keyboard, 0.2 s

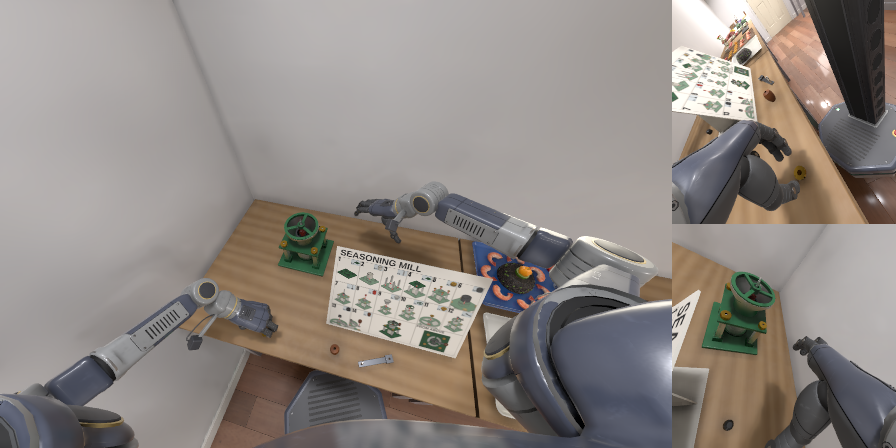R 133 593 445, 1 100 -1, -71 1 70, 96, tips 15 -36 106, 21 129 107, 4 131 108, -13 131 105, -31 125 83. L -235 761 173, 0 100 0, -98 0 19, 35, tips 15 -22 124, 24 -72 125, 6 -72 125, -10 -40 66, -21 -39 60. Base. Camera 816, 0 79 62, 100 0 0

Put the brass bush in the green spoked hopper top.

L> d1 f4
